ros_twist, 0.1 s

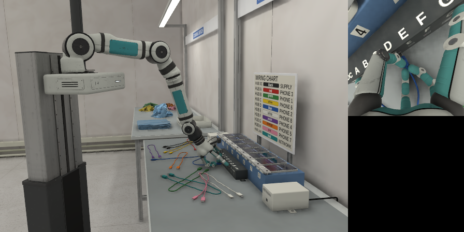R 575 410 863, 52 22 -82, -76 -32 -57, 9, tips 0 -14 133, 113 -36 129, 10 8 132, -8 8 132, -113 -36 129. Base. Camera 787 -1092 1366, -28 95 -16, 96 28 -3

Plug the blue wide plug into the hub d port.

twist: {linear: {x: 0.000, y: 0.000, z: 0.000}, angular: {x: 0.00, y: 0.00, z: 0.00}}
gripper: {position: 0.007}
thumb: {thumb_x: 0.000, thumb_y: 0.000, thumb_z: 0.000}
index: {index_x: 0.000, index_y: 0.000, index_z: 0.000}
middle: {middle_x: -0.010, middle_y: 0.012, middle_z: 0.001}
ring: {ring_x: 0.000, ring_y: 0.000, ring_z: 0.000}
little: {little_x: 0.000, little_y: 0.000, little_z: 0.000}
cmd_vel: {linear: {x: 0.000, y: 0.000}, angular: {z: 0.00}}
